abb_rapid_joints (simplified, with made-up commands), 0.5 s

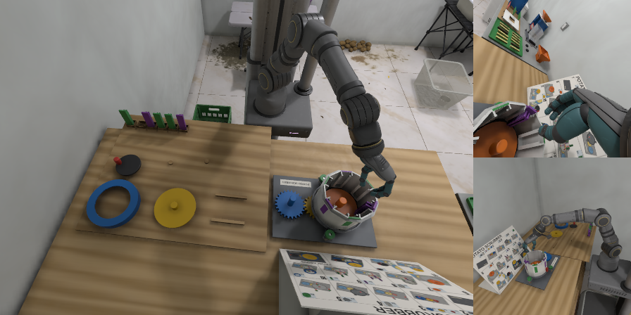R joints -36 17 -19 80 26 43 -40, 546 238 1063, 16 0 -99, 69 71 11, 20, tips 13 23 105, 20 56 105, 5 56 105. Torso joints 479. Base. Camera 830 -87 1621, -53 -4 -85, -8 100 0
MoveAbsJ [-36.0,17.3,-18.5,80.4,26.4,43.0,-40.4], v10, fine, tool0;
g_MoveTo 19.8;
Set_thumb [12.6,23.2,104.7];
Set_index [20.1,55.7,105.4];
Set_middle [5.2,55.6,105.3];
Set_torso [479.3];
Set_base [0.0,0.0,0.0];

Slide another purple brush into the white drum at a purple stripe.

MoveAbsJ [-48.9,2.5,-27.7,95.8,-8.3,39.4,4.5], v150, fine, tool0;
Set_thumb [12.7,23.2,104.7];
Set_index [20.1,55.8,105.4];
Set_middle [5.1,55.6,105.3];
